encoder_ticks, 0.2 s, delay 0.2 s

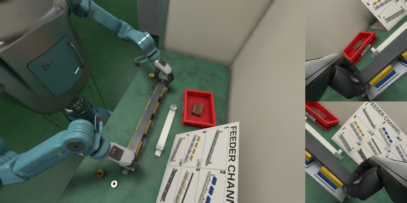R joints 37 33 -33 110 23 -85 38, 528 -214 76, 0 0 -100, 100 1 0, 30, tips 15 25 124, 21 70 125, 4 70 125. L joints 39 35 -37 110 24 -84 42, 528 213 76, 0 0 -100, -100 -1 0, 30, tips 15 -25 124, 21 -70 125, 4 -71 125. Torso joints 312. Base. Camera 642 -284 634, -18 53 -83, 94 35 3
2466,2421,1677,3302,2309,1082,2477,30,15,25,124,21,70,125,4,70,125,2496,2450,1626,3302,2321,1092,2531,30,15,-25,124,21,-70,125,4,-71,125,312,0,0,2048

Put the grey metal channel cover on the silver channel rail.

2468,2423,1675,3303,2312,1081,2477,32,15,24,124,21,71,125,4,71,125,2497,2450,1626,3302,2322,1090,2531,32,15,-24,124,21,-71,125,4,-72,125,312,0,0,2048
